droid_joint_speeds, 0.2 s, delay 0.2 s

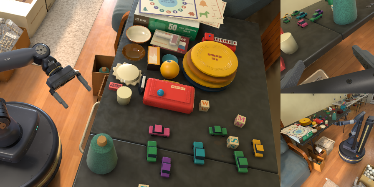R joints -40 -6 103 -69 70 -92, 436 62 774, 80 -47 -38, -51 -86 2, 110. Torso joints 13. Camera 700 -537 1683, -2 60 -80, 98 18 11

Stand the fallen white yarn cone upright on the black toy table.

[-0.31, 0.33, -0.03, 0.24, -0.11, 0.14, 0.03, 0.000]
